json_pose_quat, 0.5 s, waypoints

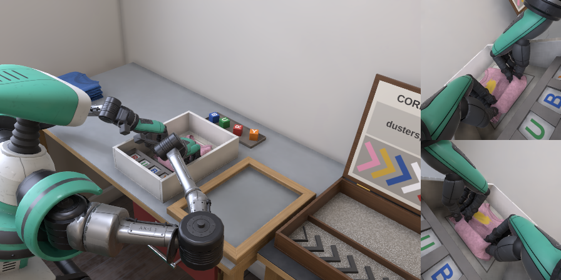R 552 -77 30, 16 17 -97, 88 42 21, 0, tips 12 42 125, 24 53 126, 4 48 126, -13 47 121, -28 49 109. L 543 11 33, 15 -17 -97, -90 38 -21, 0, tips 16 -37 123, 22 -51 126, 3 -47 125, -13 -47 122, -28 -49 109. Base. Camera -164 -936 873, 58 59 -56, 72 -69 2
{"right": {"position": [0.552, -0.077, 0.030], "rotation": [0.022, 0.525, 0.843, 0.113], "gripper": 0.000, "thumb": [0.012, 0.042, 0.125], "index": [0.024, 0.053, 0.126], "middle": [0.004, 0.048, 0.126], "ring": [-0.013, 0.047, 0.121], "little": [-0.028, 0.049, 0.109]}, "left": {"position": [0.543, 0.011, 0.033], "rotation": [0.019, -0.544, 0.831, -0.113], "gripper": 0.000, "thumb": [0.016, -0.037, 0.123], "index": [0.022, -0.051, 0.126], "middle": [0.003, -0.047, 0.125], "ring": [-0.013, -0.047, 0.122], "little": [-0.028, -0.049, 0.109]}, "base": [0.000, 0.000, 0.000]}

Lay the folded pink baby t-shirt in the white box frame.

{"right": {"position": [0.552, -0.077, 0.033], "rotation": [0.023, 0.525, 0.843, 0.117], "gripper": 0.027, "thumb": [0.016, 0.025, 0.124], "index": [0.021, 0.068, 0.125], "middle": [0.004, 0.066, 0.126], "ring": [-0.013, 0.066, 0.122], "little": [-0.028, 0.069, 0.109]}, "left": {"position": [0.544, 0.011, 0.034], "gripper": 0.030, "thumb": [0.015, -0.024, 0.124], "index": [0.021, -0.070, 0.126], "middle": [0.004, -0.068, 0.125], "ring": [-0.013, -0.066, 0.122], "little": [-0.028, -0.069, 0.109]}}
